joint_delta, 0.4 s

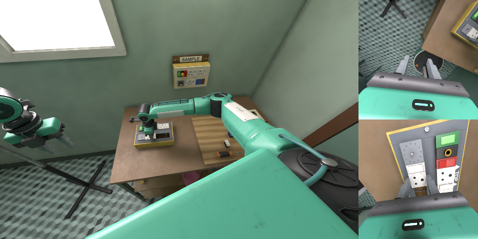R joints 68 21 -90 86 70 -81 -6, 589 -49 69, 0 0 -100, 95 -30 0, 43. L joints 88 59 -81 119 93 -97 60, 496 278 317, 0 1 -100, -1 -100 -1, 48. Torso joints 706. Base. Head -24 49. Camera 127 -31 714, 60 -27 -75, -41 -91 0

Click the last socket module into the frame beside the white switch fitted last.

R489495496483493513492490 L499497499493500500496500 B500500500 E501500
